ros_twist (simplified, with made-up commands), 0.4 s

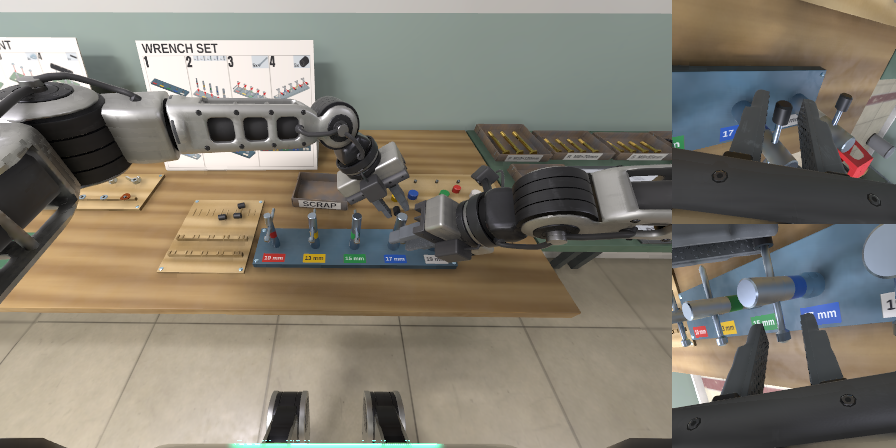R 369 -119 81, 35 50 -79, -1 -85 -53, 28. L 446 -115 85, -1 -58 -82, -1 -82 58, 25. Base. Head 0 50. Camera 117 0 426, 64 0 -77, 0 -100 0

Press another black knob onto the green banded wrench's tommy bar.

right_twist: {linear: {x: 0.000, y: 0.000, z: 0.000}, angular: {x: 0.00, y: 0.00, z: 0.00}}
right_gripper: {position: 0.028}
left_twist: {linear: {x: 0.014, y: 0.001, z: 0.004}, angular: {x: 0.00, y: 0.00, z: 0.00}}
left_gripper: {position: 0.025}
cmd_vel: {linear: {x: 0.000, y: 0.000}, angular: {z: 0.000}}
head: {pan: 0.00, tilt: 0.00}
